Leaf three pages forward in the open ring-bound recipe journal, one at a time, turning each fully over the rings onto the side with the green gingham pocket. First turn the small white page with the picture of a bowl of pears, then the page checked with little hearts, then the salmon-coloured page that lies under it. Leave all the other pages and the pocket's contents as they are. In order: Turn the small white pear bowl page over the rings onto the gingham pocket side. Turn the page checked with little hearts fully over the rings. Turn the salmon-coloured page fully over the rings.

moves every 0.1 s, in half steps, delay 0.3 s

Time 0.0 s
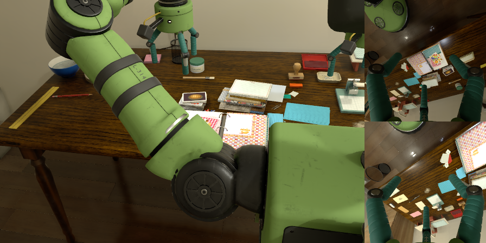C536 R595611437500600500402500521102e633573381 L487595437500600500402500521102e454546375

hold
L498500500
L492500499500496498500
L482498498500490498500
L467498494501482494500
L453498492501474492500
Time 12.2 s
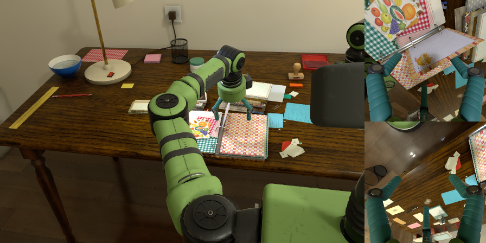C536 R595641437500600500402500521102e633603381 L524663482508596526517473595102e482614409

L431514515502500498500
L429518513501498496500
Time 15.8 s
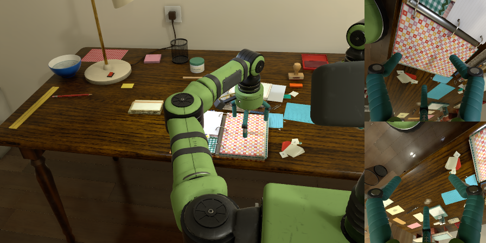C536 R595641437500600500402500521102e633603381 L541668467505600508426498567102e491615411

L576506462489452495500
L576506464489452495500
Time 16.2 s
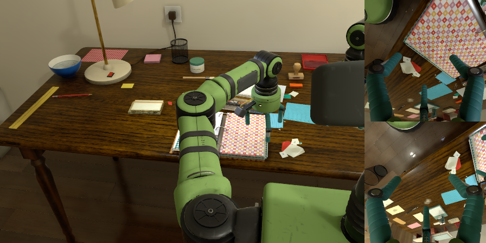C536 R595641437500600500402500521102e633603381 L552669461506600503412504548102e498615411

L546510480492470497500
L532512486494478497500
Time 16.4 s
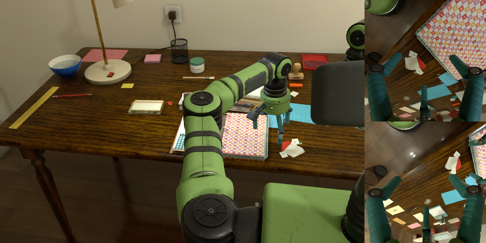C536 R595641437500600500402500521102e633603381 L558669458507600501407506536102e502616411

L519520491
L508530497
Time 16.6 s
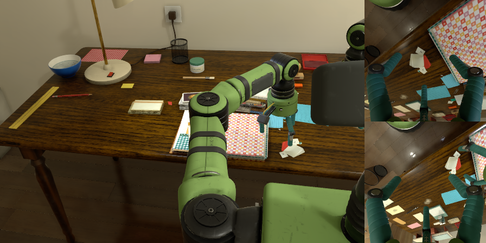C536 R595641437500600500402500521102e633603381 L563670456508600498403508525102e505616411

L504532499
L502530500
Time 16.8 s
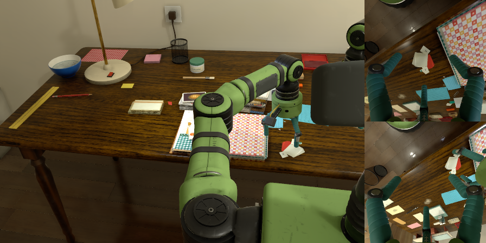C536 R595641437500600500402500521102e633603381 L564671455508600498403509521102e506617411

L500520500
L500514500
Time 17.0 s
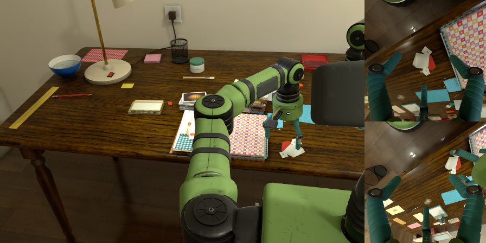C536 R595641437500600500402500521102e633603381 L564675455509600497403509521102e506619411

hold
hold
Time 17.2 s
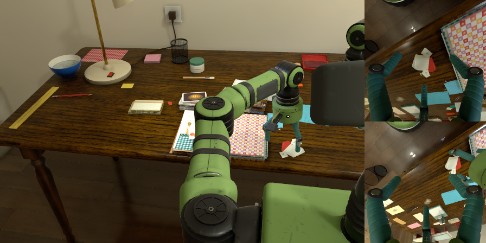C536 R595641437500600500402500521102e633603381 L565676455509600498403509521102e507620411

hold
hold
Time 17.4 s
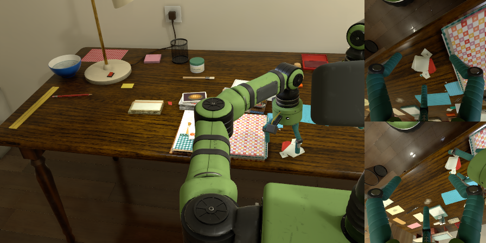C536 R595641437500600500402500521102e633603381 L564677455509600498403509521102e506620411

Re500502500 L500514498502498500500e498498500
L500526498
L500530498
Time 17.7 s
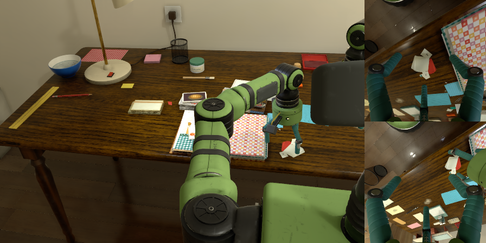C536 R595641437500600500402500521102e633603381 L565677455509600498403509521102e506620411

L500524500
L500516502
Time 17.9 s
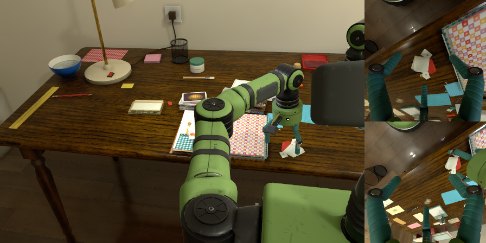C536 R595641437500600500402500521102e633603381 L565679455509600498402509520102e506620411

L498510502
L496506501
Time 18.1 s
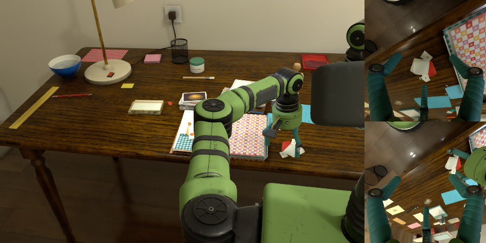C536 R595641437500600500402500521102e633603381 L565681455509600498402509520102e506621411

L494502501
L494500501
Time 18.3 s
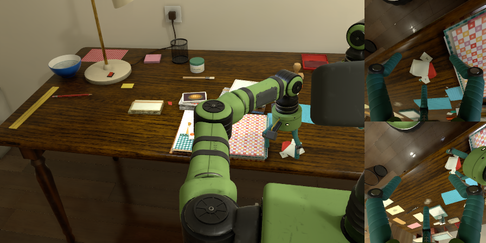C536 R595641437500600500402500521102e633603381 L565682455509600499402509520102e506622411

L494498501
L496492501500500502500
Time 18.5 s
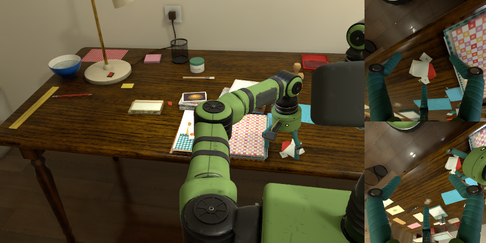C536 R595641437500600500402500521102e633603381 L564682455509600499402509520102e506622411

L496486501501500504500
L496476503501500508500
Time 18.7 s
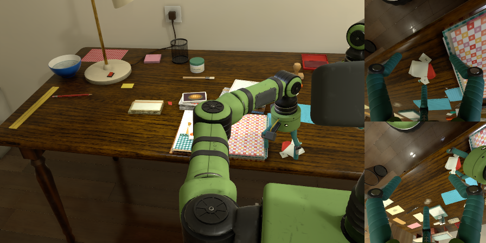C536 R595641437500600500402500521102e633603381 L564682455509600499402509520102e505622411

L496470503502500512500
L492462503504500518500
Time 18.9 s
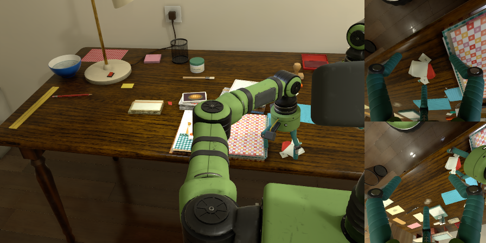C536 R595641437500600500402500521102e633603381 L564681455508600499402508520102e505621411

L490458501505500522500
L484454502505500522500
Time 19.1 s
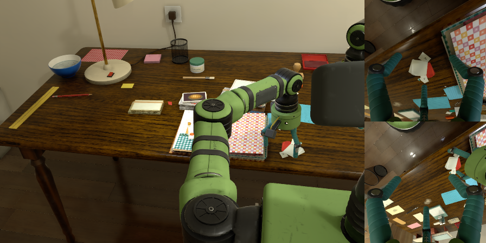C536 R595641437500600500402500521102e633603381 L563678455504600499402505520102e507620411

L478452503505500522500
L471452506505500520500
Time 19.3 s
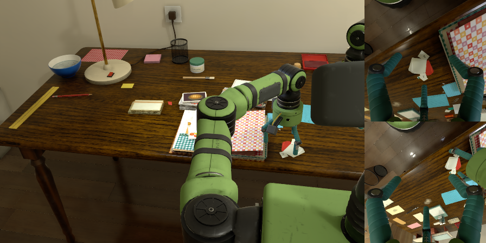C536 R595641437500600500402500521102e633603381 L562675456498600501402498520102e509618411

L465452507502502516500
L456450506501508508500
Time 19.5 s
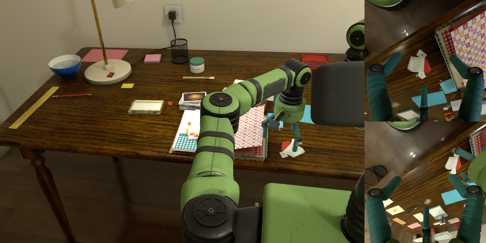C536 R595641437500600500402500521102e633603381 L561672456494600502402494520102e510615410

L452448502498514502500
L460460501498514498500
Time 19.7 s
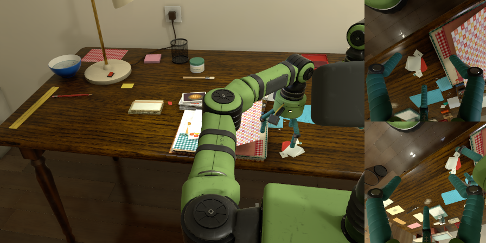C536 R595641437500600500402500521102e633603381 L558667456488599503403488520102e511613410

hold
hold
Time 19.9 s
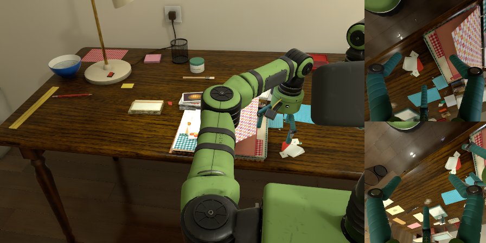C536 R595641437500600500402500521102e633603381 L555664457488599503404487523102e508611410

hold
L500500500
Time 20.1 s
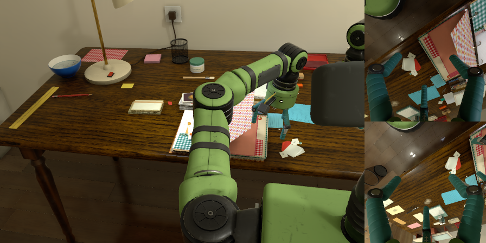C536 R595641437500600500402500521102e633603381 L552661457489599503404488527102e505610410

hold
L496496499498508500500
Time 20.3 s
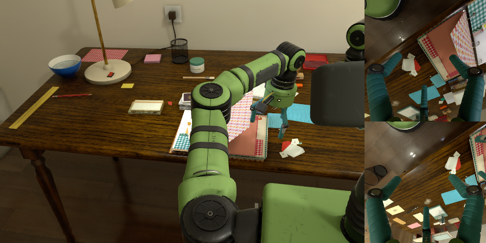C536 R595641437500600500402500521102e633603381 L552661457488599503404488527102e505609410

L490492497498522498500e484492500
L485488494496538499500e476488499
L481486492496546497500
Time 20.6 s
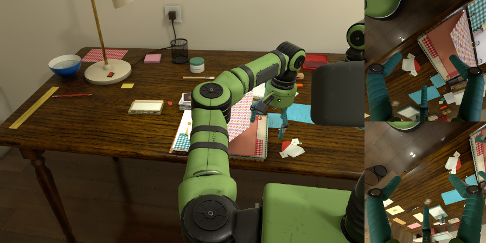C536 R595641437500600500402500521102e633603381 L552661457488599503405488528102e505609410

L479486491494550497500
L477486491494548497500
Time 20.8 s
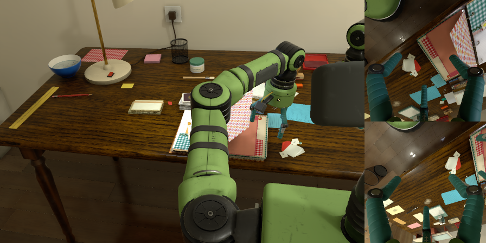C536 R595641437500600500402500521102e633603381 L551660456489599503407489536102e503609410

L475486493494548497500
L473486494496548497500
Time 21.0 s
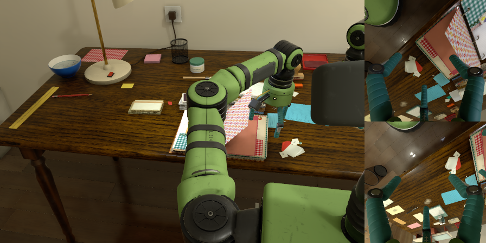C536 R595641437500600500402500521102e633603381 L550659456490599503412490545102e500608410

L469486496495550495500
L469486496495550495500
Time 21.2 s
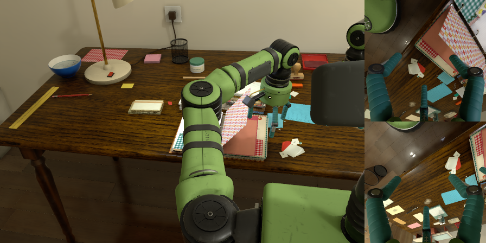C536 R595641437500600500402500521102e633603381 L548658455491600502419491557102e498608410

L467488498495550495500
L467488498496548497500
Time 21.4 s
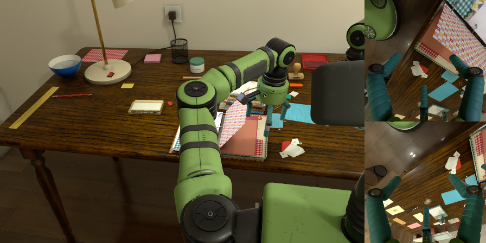C536 R595641437500600500402500521102e633603381 L545657455493600502427493568102e494608410

L466490500497548496500e465494493
L464490501497548496500
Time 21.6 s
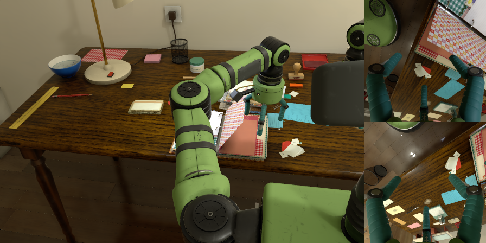C536 R595641437500600500402500521102e633603381 L542655454495600502440496580102e491608410

L460490505497550496500
L460490505497550496500
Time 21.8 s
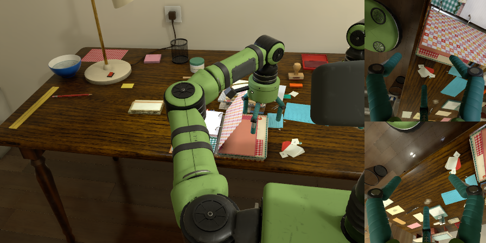C536 R595641437500600500402500521102e633603381 L540655454496600501449497586102e489608409

L459490507497550496500
L459492509497548496500
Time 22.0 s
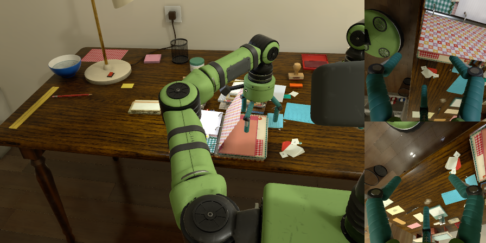C536 R595641437500600500402500521102e633603381 L537654454497600501461498592102e486607409

L459492511497548494500
L457494514499548494500
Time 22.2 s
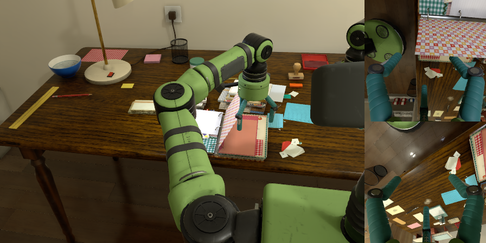C536 R595641437500600500402500521102e633603381 L533653455499600501478499598102e483607408

L456496520499548494500
L454498530501544496500
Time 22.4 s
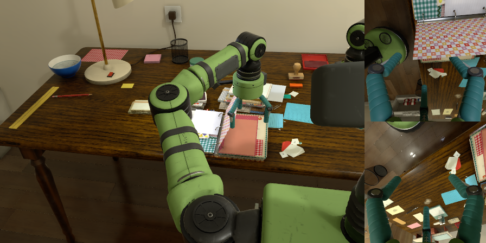C536 R595641437500600500402500521102e633603381 L531652456500600500488500599102e481608408

L455498540499534496500
L457502544
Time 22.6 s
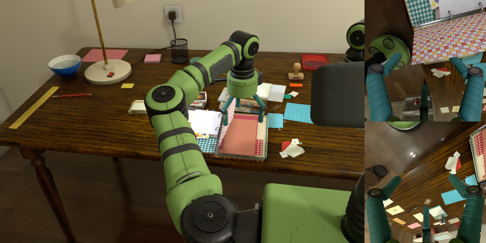C536 R595641437500600500402500521102e633603381 L527652457502600500502500600102e479608407

L453504541502508498500
L438508534504502499500e483498494
